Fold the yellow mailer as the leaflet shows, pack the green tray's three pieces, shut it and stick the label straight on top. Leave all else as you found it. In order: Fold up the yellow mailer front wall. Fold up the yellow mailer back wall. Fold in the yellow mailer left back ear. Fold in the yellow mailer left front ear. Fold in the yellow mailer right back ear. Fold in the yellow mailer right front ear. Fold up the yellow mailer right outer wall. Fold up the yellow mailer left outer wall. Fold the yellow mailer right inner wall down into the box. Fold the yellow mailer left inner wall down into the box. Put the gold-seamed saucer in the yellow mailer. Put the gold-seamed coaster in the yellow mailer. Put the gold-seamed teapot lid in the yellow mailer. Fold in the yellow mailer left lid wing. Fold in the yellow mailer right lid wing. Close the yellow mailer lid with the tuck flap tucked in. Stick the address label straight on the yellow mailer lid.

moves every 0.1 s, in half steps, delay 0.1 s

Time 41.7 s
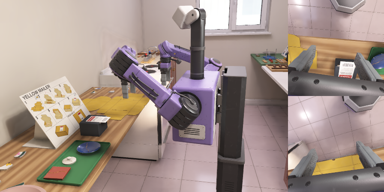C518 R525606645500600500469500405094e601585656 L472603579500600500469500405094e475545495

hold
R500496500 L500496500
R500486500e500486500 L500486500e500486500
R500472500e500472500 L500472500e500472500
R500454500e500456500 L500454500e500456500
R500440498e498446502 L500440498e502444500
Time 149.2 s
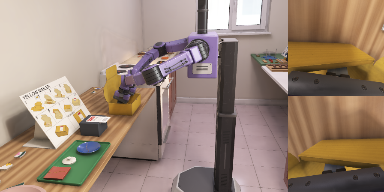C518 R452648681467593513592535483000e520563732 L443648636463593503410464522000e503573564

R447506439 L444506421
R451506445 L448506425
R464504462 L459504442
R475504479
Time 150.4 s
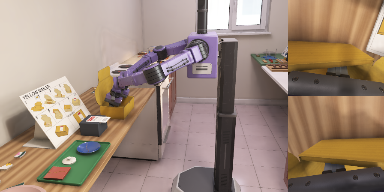C518 R442647667466593513592535483000e520567712 L433646623463593502409464522000e505571560

R557380491487500483500e488436570 L554390495505496478500
R570376508487500481510 L561384483507490474510
R574392544489496481509 L552400467509480472507
R574414578493494484505e516442627 L538424452511470473500
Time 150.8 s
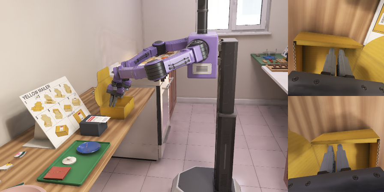C518 R450630666473596508594528480010e518559721 L440631621472596504406472518010e506565555

R575434606495492486500e531454640 L525450441511462475504e515474475
R574442622497492488506e543460640 L517466435511458477505e526482467
R576442626499492488500e553464637 L513474433511454479500e526488469
R576436624499492490507e562462627 L511480432511454481503e528492469
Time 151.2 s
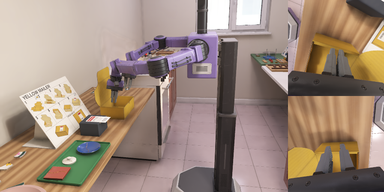C518 R460620680479598504596521483021e522551740 L444623613484599505401484499008e510560550

R578430618501492488500e570458618 L514484431511454481500
R576426614501492490506e577462610 L515490433511454481500
R576422612501492488500 L517492435511454481500
R576420612501492490507 L519496437511454481505
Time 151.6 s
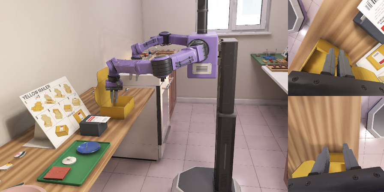C518 R471610698484599503598517487034e531545759 L446620603492599508403495474011e514559545

R578418612501492488500 L523500437509454480500
R579418610499490490506e600474581 L525504439509454478500
R579418610499490490500e602482573 L529508439509454478500
R577418610499490490506e605486565 L531512440511452479505
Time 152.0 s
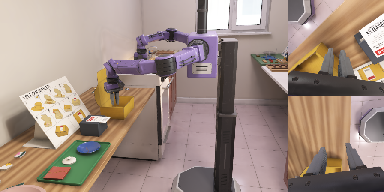C518 R483598714488599502599512491047e545540773 L449620594500599512412506452016e518557541

R576418612501492490500e603486555 L533516442511454481500
R577418610501492488507e604490549 L535518442511454481500
R577418610501492488500 L537520444511454481500
R577418610501492490506 L537520444511454481505
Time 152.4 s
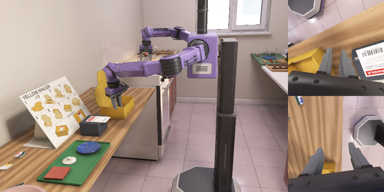C518 R494586731493600501600507495060e561538782 L454623585507598519427518433021e524557537

R577418610499492490500 L537520444509454480500
R575418608499490490504 L537520444509454480500
R567426598499492490500 L537520444509454480500
R558440583500492492500 L535518448509456482500
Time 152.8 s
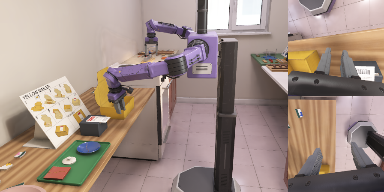C518 R505573747497600500600503499070e576538787 L460626576511596526448528419026e529556533

R539460556 L524514461507468486500
L515508477504480492503
L507504490502492496500
hold
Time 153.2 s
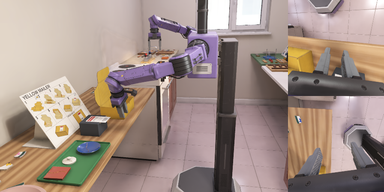C518 R511567755499600500600501502070e584539788 L463628570513594531464534413029e534556531

hold
hold
hold
hold
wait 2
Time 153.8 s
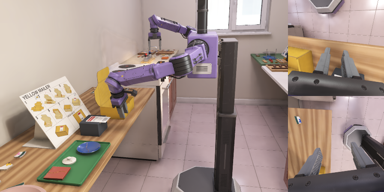C518 R511567755500600500600500502070e584539788 L463628570513594531464534413029e534556530

R504498500 L500498500
R504496500
L502498498
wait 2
L500500500
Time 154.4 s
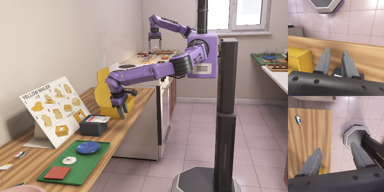C518 R512567756500600501600500502070e584538788 L464628570513594531464534413029e535555530

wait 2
B500500503
B500500511
B500500523
L500500498 B500500536
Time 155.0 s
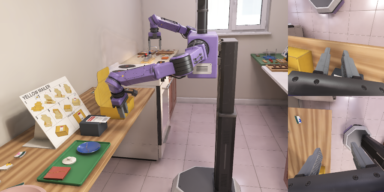C518 R511567755500600500600500503070e583538788 L464628569513594531465534413029e536555530

L500500496 B500500546
L502500496 B500500555
R498500498 L502500496 B500500564
B500500571
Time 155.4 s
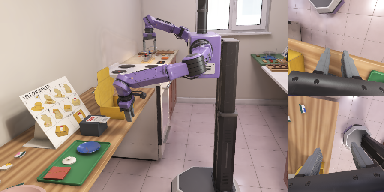C518 R499567744500600500599500515070e567538786 L475628554509594533476534409029e551555524

L502500498 B500500577
R500500498 B500500581
B500500585
B500500586
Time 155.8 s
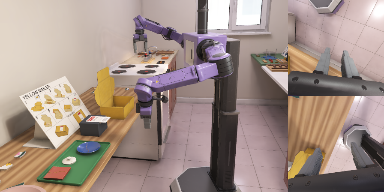C518 R482567722500600500594500535070e540538777 L499628531502594534495534406029e579555517

L502500500 B500500586
B500500585
B500500582
B500500576
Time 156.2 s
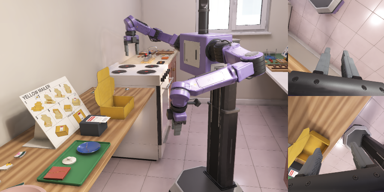C518 R469567693500600500582500557070e512538760 L531628512494594534518534408029e612555518

B500500569
B500500562
B500500554
L498498502 B500500544
